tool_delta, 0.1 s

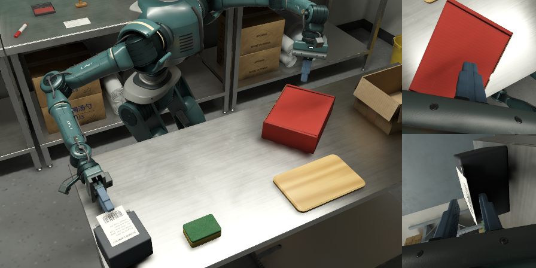R -250 914 736, 52 21 -82, -12 98 18, 31. L 354 786 1206, -10 93 -34, -97 -2 23, 0. Base. Camera 994, 0 65 76, 100 0 0

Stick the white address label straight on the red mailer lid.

R500500500500500500469 L505493493498498507501 B500500500
